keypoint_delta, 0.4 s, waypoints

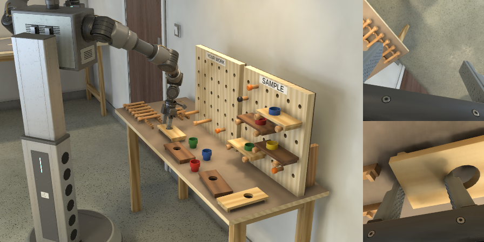R -95 1046 2482, -20 97 -10, 43 0 -90, 54. L -588 488 2602, 0 100 0, -93 0 38, 110. Base. Camera 1076, 0 38 93, 100 1 0

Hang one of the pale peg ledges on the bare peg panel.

R523440478526501523460501528 L500500500 B500500500
